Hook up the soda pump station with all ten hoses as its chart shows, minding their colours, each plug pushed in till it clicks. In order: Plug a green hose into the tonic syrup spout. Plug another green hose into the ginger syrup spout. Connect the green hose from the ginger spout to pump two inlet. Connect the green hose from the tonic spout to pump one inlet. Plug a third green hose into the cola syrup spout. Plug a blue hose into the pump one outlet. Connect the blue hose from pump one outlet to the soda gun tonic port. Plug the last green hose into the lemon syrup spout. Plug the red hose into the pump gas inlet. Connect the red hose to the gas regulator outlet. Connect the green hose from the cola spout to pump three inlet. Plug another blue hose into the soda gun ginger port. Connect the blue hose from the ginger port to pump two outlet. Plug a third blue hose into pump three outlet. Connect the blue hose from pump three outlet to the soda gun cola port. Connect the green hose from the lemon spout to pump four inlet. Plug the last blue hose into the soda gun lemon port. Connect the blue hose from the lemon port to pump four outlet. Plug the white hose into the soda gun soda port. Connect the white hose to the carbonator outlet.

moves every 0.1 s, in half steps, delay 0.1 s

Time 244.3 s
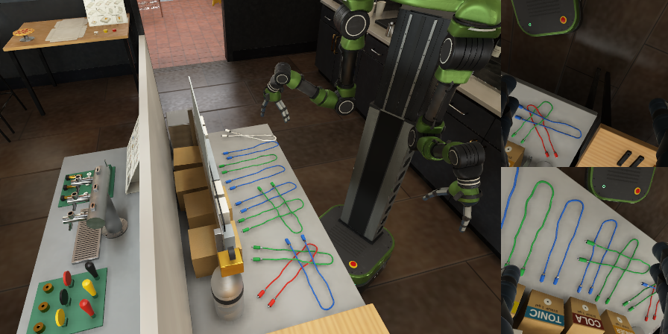C542 R527721592512598486577482439126t500425646i512574647m488574647e609703591 L662721430489598514547517413126t500575645i512426647m488426647e673703513

B516485427
B516485426
B516485429
B515486435
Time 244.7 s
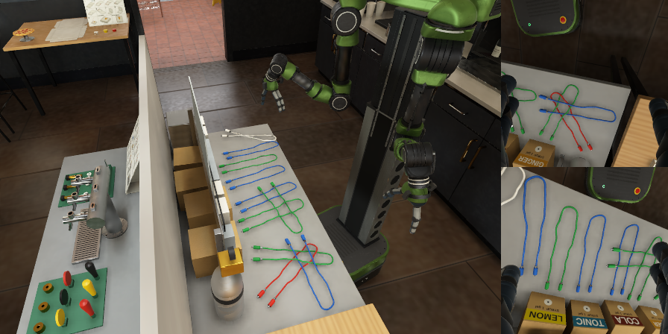C542 R527721623508598484559482422126t500425646i512574647m488574647e607703603 L618721433493598516524517405126t500575645i512426647m488426647e647703511

B513488442
B510490452
B508493464
B505496477
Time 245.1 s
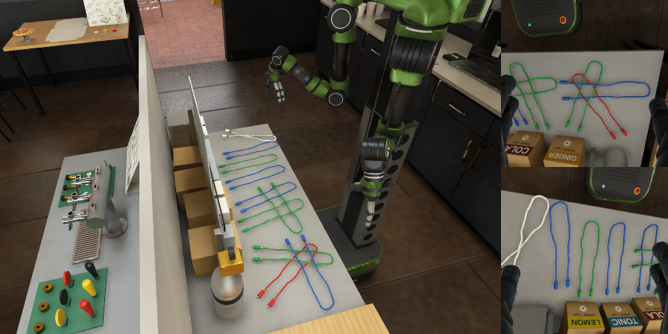C542 R530721642506598482547482414126t500425646i512574647m488574647e607703609 L592721441495598517510517402126t500575645i512426647m488426647e636703512

hold
hold
hold
hold
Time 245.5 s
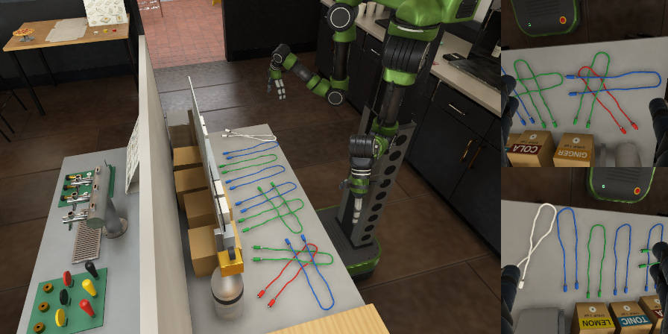C542 R533721646505598482544482412126t500425646i512574647m488574647e608703610 L587721443496598517506517402126t500575645i512426647m488426647e632703513

hold
hold
hold
hold
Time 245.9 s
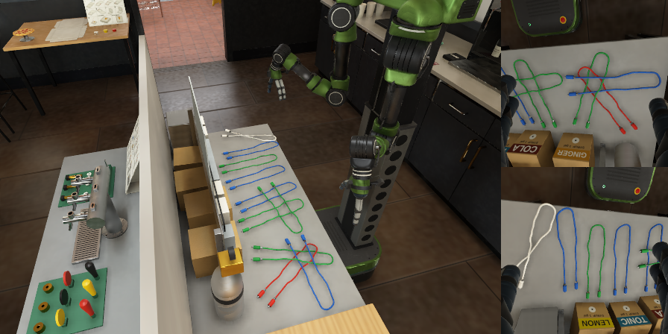C542 R532721646505598483544482412126t500425646i512574647m488574647e608703610 L586721443496598517506517402126t500575645i512426647m488426647e632703513

L503500500
hold
hold
hold
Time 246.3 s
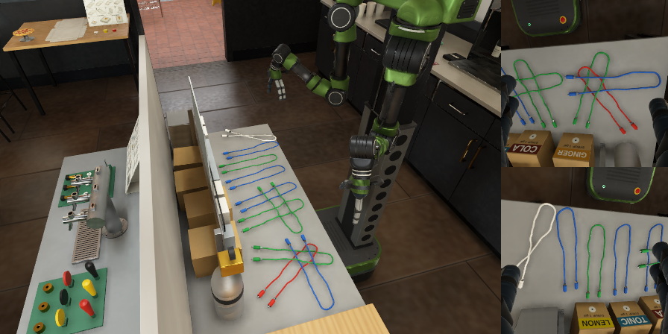C542 R532721646505598483544482412126t500425646i512574647m488574647e607703610 L586721443496598517506517402126t500575645i512426647m488426647e632703513

hold
hold
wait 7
R505516491502510501500t500504500i500496500m500496500 Lt500496500i500504500m500504500
R506532479502518501500t500512500i500488500m500488500 Lt500488500i500512500m500512500
